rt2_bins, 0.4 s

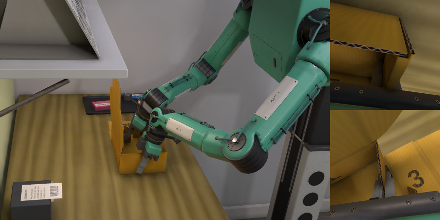R 567 -192 27, 50 -17 -85, -31 -95 1, 2. L 547 19 20, 34 0 -94, -1 100 -1, 11. Base. Camera 822 1290 862, -24 -87 -42, -97 22 9

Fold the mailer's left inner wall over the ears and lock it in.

0 129 128 128 128 128 127 255 131 126 150 128 127 126 232 128 128 128
